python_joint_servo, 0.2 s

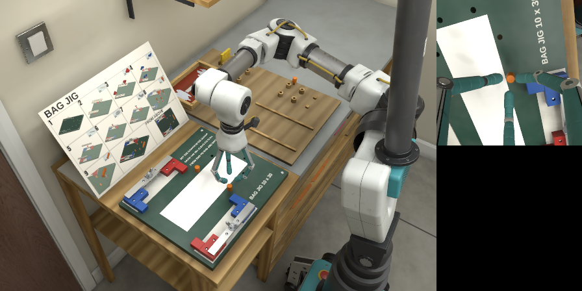R joints 108 18 -84 108 -83 96 140, 423 61 72, 1 -1 -100, -65 76 -1, 23, tips 0 -18 199, 15 9 199, -16 9 199. Torso joints 194. Base. Camera 56 705 1004, 36 -57 -73, -85 -53 -1
arm.servo_j([1.887, 0.309, -1.460, 1.881, -1.440, 1.684, 2.444])
arm.gripper.move(0.023)
arm.move_thumb(0.000, -0.018, 0.199)
arm.move_index(0.015, 0.009, 0.199)
arm.move_middle(-0.016, 0.009, 0.199)
torso.move(0.194)
base.move(0.000, 0.000, 0.000)

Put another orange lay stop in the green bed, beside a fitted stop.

arm.servo_j([1.899, 0.450, -1.429, 1.945, -1.408, 1.719, 2.373])
arm.gripper.move(0.025)
arm.move_thumb(0.000, -0.019, 0.199)
arm.move_index(0.016, 0.010, 0.200)
